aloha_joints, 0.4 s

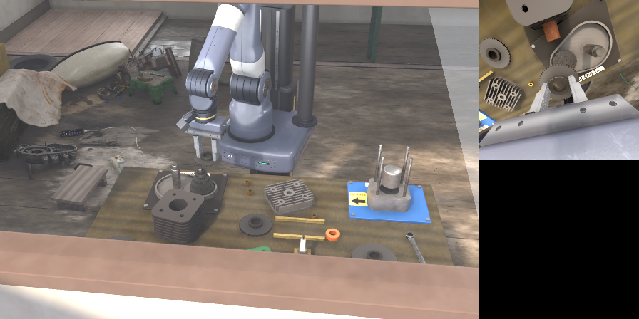R joints 4 12 113 1 54 -4, 363 -18 138, 0 1 -100, 0 -100 -1, 39. Torso joints 504. Base. Camera 1474 539 961, -76 -32 -56, -37 93 -2
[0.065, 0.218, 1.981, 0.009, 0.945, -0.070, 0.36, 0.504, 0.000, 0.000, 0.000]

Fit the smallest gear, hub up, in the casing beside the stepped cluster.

[0.294, 0.321, 1.854, 0.000, 0.967, -0.294, 0.27, 0.504, 0.000, 0.000, 0.000]
